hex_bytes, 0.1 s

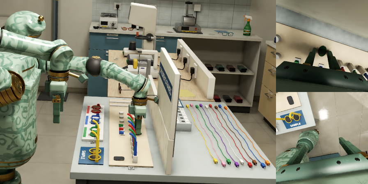R -238 524 1484, 0 100 0, 6 0 -100, 110. L 45 731 1920, 0 100 -1, 15 -1 -99, 38. Base. Camera 751, 2 28 96, 100 -6 0

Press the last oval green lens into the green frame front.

8008008008008008000007F97FF814800800800A78800800800
